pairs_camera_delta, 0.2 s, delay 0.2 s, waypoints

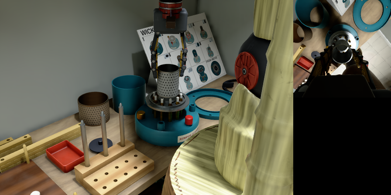R 66 -84 917, 0 88 47, 100 0 -1, 65. Camera 564, -1 -89 -46

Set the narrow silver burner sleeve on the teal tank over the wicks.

position x=+0 y=+14 z=+8 rotation rx=-0.3 ry=-0.1 rz=+0.1 grip=-11
